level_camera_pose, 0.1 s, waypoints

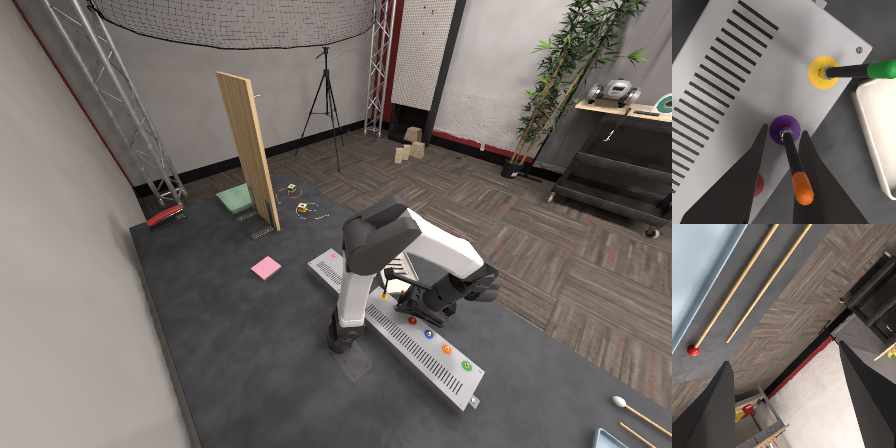R 600 480 -34, 59 67 45, -15 -46 87, 75. L 178 590 355, -28 95 15, 43 -1 90, 24. Camera 656, 0 64 77, 100 0 0
R650620242559567545485454587075 L544647339472595515543499590024

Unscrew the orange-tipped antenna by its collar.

R650620241559567545485454587075 L545648339475595520559499580024
